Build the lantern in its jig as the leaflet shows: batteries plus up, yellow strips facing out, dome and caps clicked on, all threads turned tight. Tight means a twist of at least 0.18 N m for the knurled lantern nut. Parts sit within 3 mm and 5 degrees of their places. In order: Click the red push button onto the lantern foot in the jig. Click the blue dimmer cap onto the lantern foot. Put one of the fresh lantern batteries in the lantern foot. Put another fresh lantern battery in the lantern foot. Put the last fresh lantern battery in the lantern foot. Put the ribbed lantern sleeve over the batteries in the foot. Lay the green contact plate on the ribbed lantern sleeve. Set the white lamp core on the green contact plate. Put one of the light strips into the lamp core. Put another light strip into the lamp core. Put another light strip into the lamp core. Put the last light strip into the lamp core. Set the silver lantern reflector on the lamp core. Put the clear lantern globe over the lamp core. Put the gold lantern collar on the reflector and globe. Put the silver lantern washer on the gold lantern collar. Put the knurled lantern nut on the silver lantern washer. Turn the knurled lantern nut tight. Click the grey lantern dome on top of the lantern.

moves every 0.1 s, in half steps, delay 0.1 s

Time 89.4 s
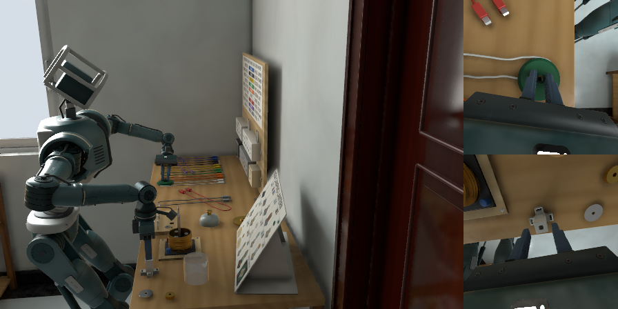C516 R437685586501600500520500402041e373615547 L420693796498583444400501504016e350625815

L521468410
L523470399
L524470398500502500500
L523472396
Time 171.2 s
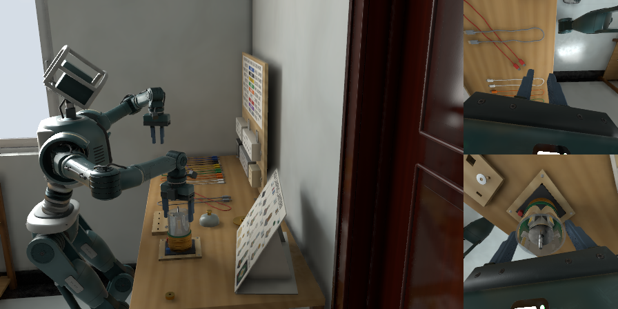C516 R458671627501600500592499461089e413614565 L421633747500600500401500514026e382601807

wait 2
R500476500
R501450502e502480503
R511438514502506499500e508470507
R523444531506512498460e519474519
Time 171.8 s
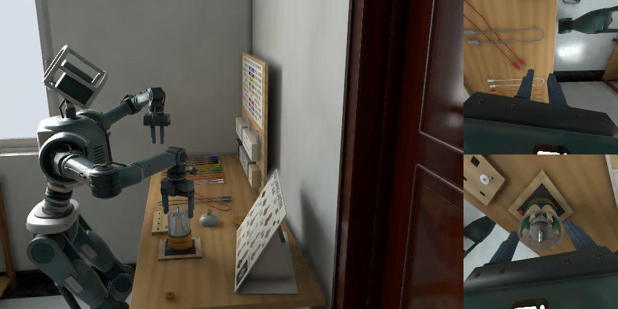C516 R458664627501600500592499460089e414610566 L421633747500600500401500514026e382600807

R541480552509520496460e533492531
R557520570512526493460
R562540578513528491465
R564542580514530489500
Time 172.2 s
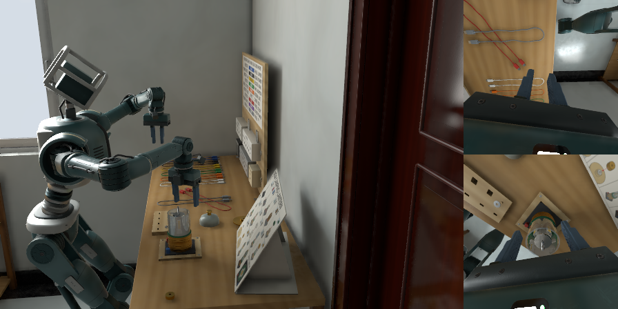C516 R468662639505600507584500446066e423611574 L421633747500600500401500514026e382601807

R562542578514530489500
R564542577513530488500
R565544579511530487500
R565542579511530487500
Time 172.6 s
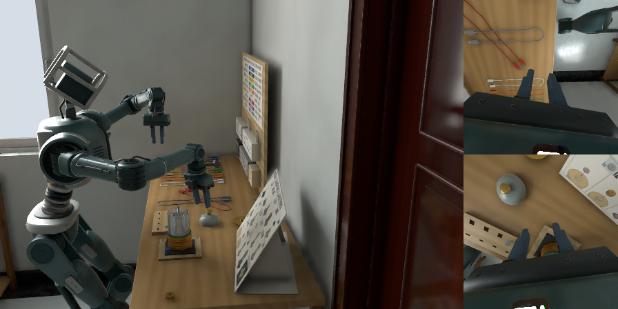C516 R481671657515598515570500429044e432616587 L421633747500600500401500514026e382601807

R564542577511530484500
R566544573511528484500
R571544569508526487500
R577546560506524488500
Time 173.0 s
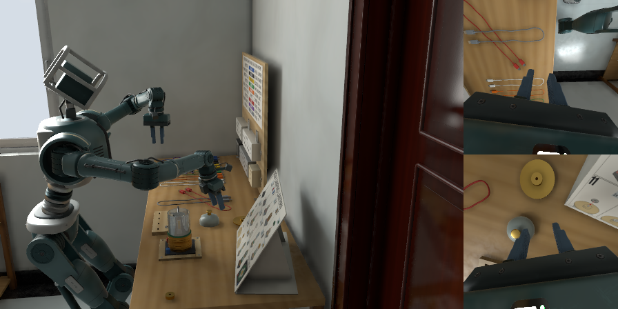C516 R495680673528595517553500415044e438622604 L421633747500600500401500514026e382601807

R581548550504518489500
R583548536504512492500
R569538523
R550526510500502497500
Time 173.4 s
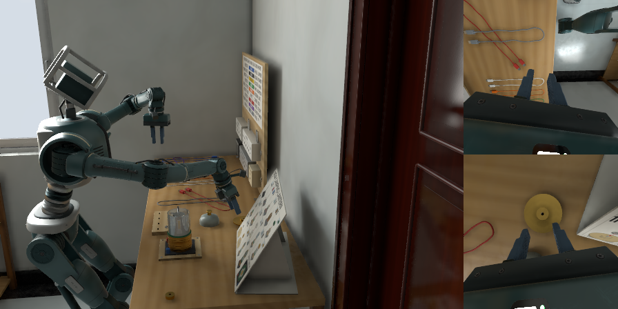C516 R512689683535592517543500410044e440628623 L421633747500600500401500514026e382601807

R527514503
hold
hold
hold
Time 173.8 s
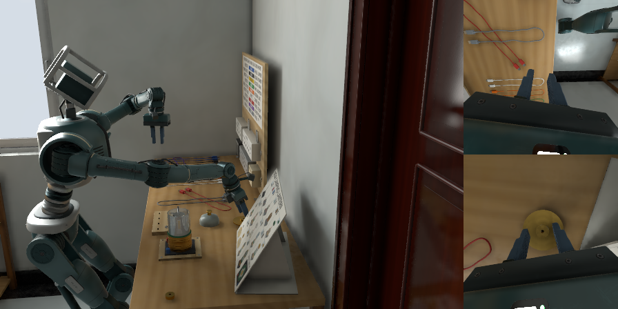C516 R517692684536592517542500409044e440629628 L421633747500600500401500514026e382601807

R502516499
R502528499
R500528500
R498518501
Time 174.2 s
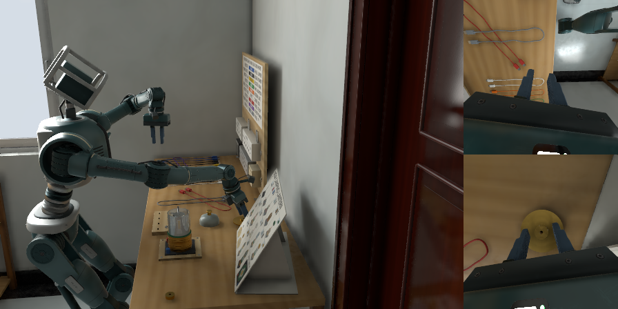C516 R517696684536592516542500409044e439631629 L421633747500600500401500514026e382601807

R498510501
R500504500
hold
R500500500500500500474
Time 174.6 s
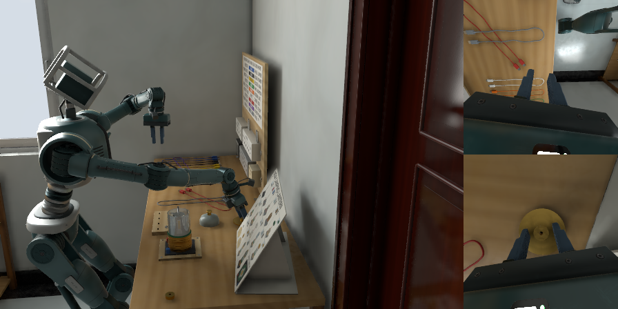C516 R517697684536592516542500409044e439632630 L421633747500600500401500514026e382601807

hold
hold
hold
hold
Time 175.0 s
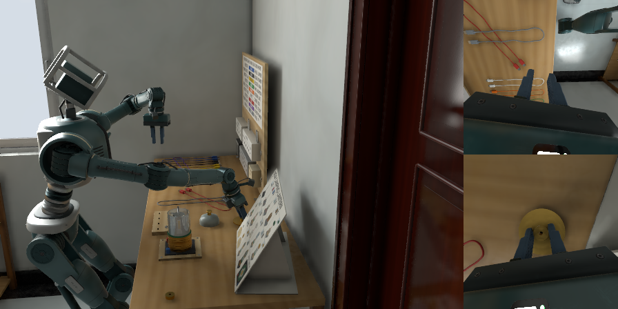C516 R517697684536592516543500409027e439632630 L421633747500600500401500514026e382601807

hold
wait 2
R499474498
R495446494500498500500
R484422482500492500500
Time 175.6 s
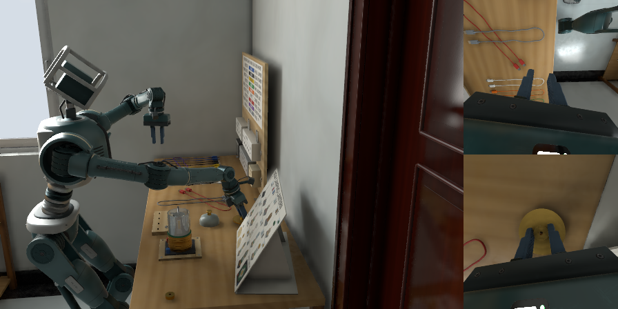C516 R517692683536592517543499410027e440629626 L421633747500600500401500514026e382601807

R467416469500484500500
R451426454500476500500
R437442442500470503500
R430452435500466503500
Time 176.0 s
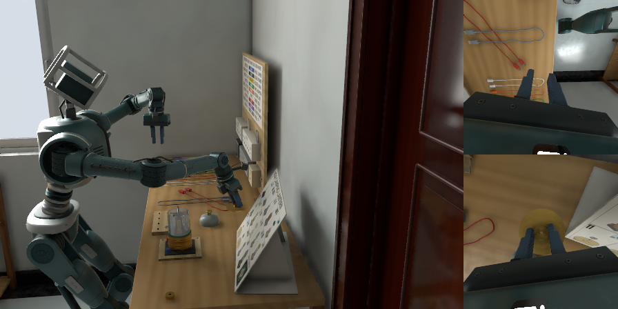C516 R505675672532592523560499420027e438621605 L421633747500600500401500514026e382601807

R427456435500464500500
R427456435500464500500e458480402
R429456433500466503500e456476413
R429456433500466503500
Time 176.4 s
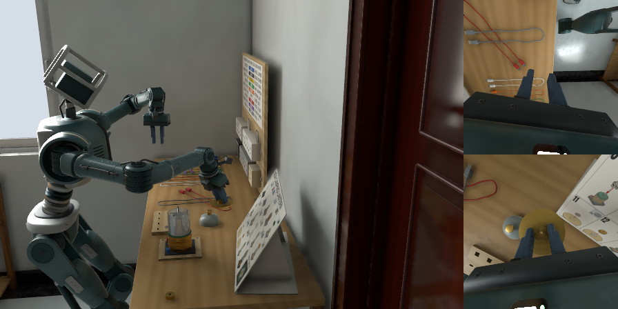C516 R492666659527592529576499435027e430617584 L421633747500600500401500514026e382601807

R427458435500464503500
R427456435501464502500
R426458433501464502500
R427458432500464500500
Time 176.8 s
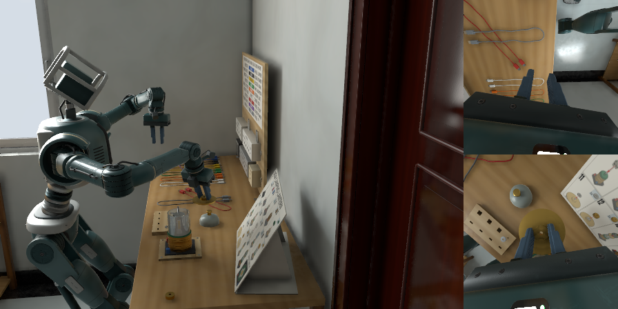C516 R474656643517592536592499460027e417615568 L421633747500600500401500514026e382601807

R429458433498464501500
R429464433500466503500
R432474438501468502500
R454504457500476500500
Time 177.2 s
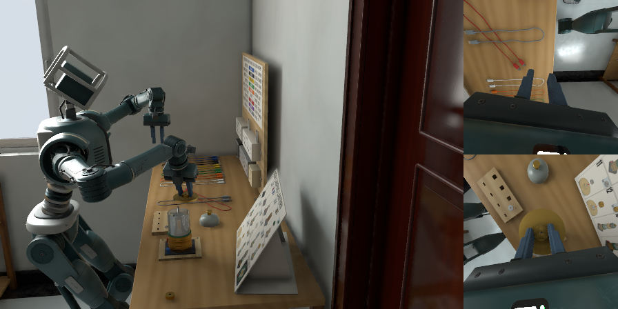C516 R459649629508592538598498482027e403614557 L421633747500600500401500514026e382601807

R476530478498488501500
R492526493
hold
hold
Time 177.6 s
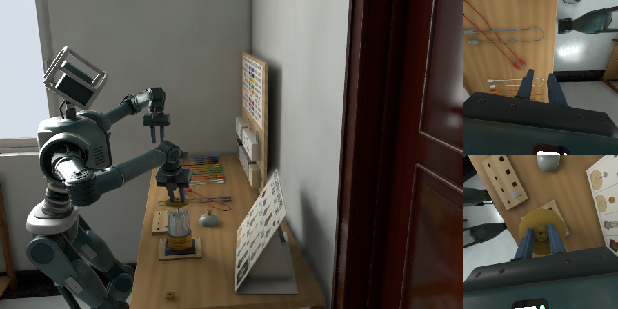C516 R458654628507592538599499486027e399615556 L421633747500600500401500514026e382601807

hold
R502500499
R502504499
R502508499
R500510500e497496500
R500510500e497494500
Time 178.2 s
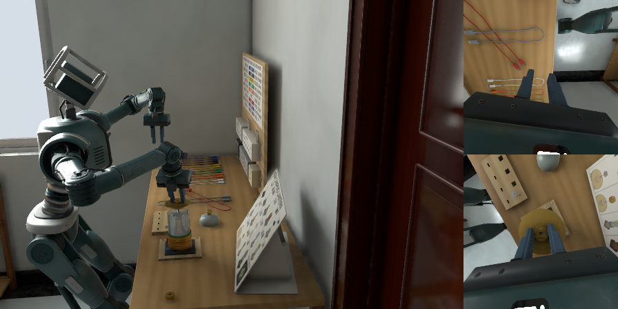C516 R458655627506592538599499486027e399615555 L421633747500600500401500514026e382601807

R500510500
R500512500
R500510500
R500510500
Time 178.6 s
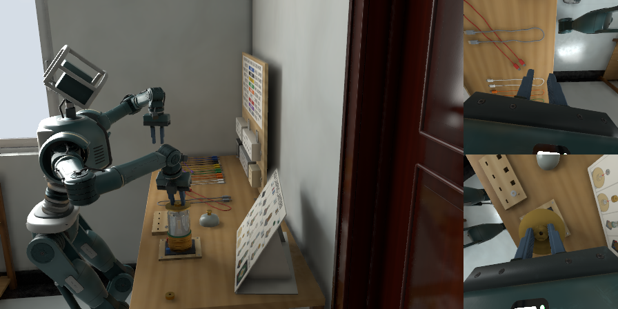C516 R458657627507592538599499486027e399615555 L421633747500600500401500514026e382600807

R500510500
R500510500
R500510500
R500510500
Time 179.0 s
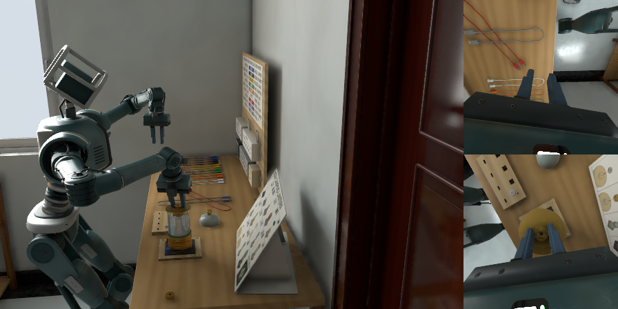C516 R458660627507592538599499486027e399615555 L421633747500600500401500514026e382600807

R500510500
R500510500
R500510500
R499510498
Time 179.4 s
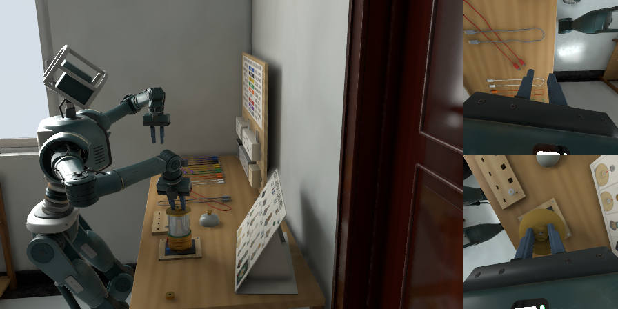C516 R458661627507592538599498486027e399616555 L421633747500600500401500514026e382600807

R500500500
hold
hold
hold
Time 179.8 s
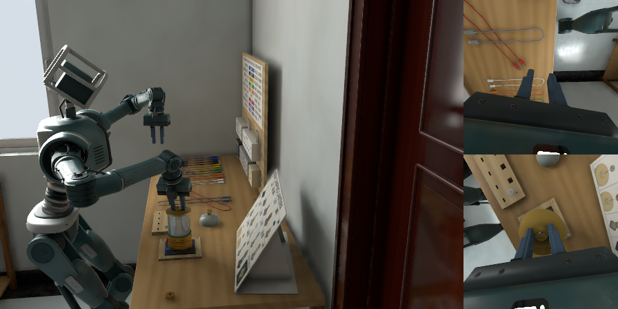C516 R458661627507592538599499486027e399616555 L421633747500600500401500514026e382600807

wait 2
R499494498
R502488499
R502490499
hold
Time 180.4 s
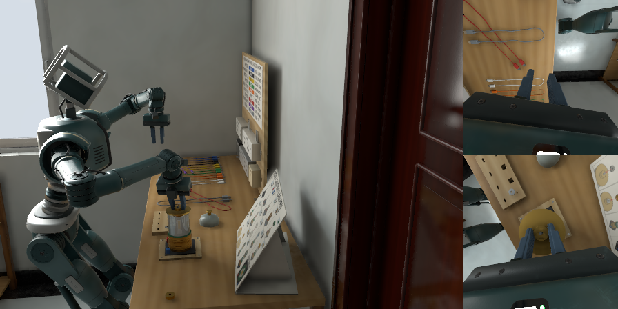C516 R458660627506592538599499486027e399615555 L421633747500600500401500514026e382600807

hold
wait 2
R500500500503500500500
hold
R500502500503500500500
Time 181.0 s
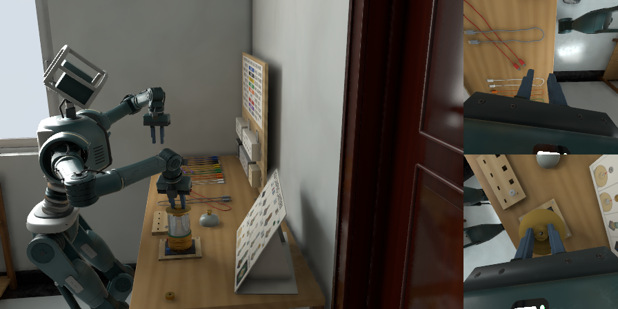C516 R458660627506592539599499486027e398615555 L421633747500600500401500514026e382600807

R500502500503498500500
R500504500503498500500
R500506500502500499500
R500508500
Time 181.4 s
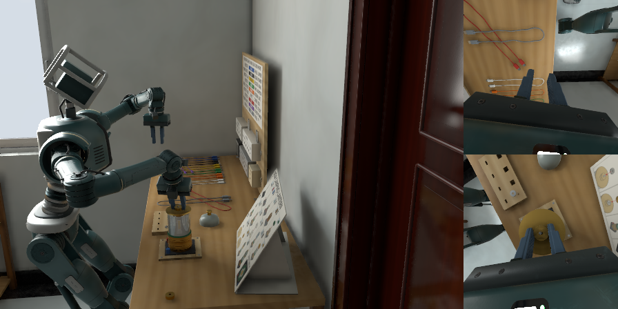C516 R458661627506591541599500486027e398616555 L421633747500600500401500514026e382600807

R500510500
R500510500
R500500500
hold
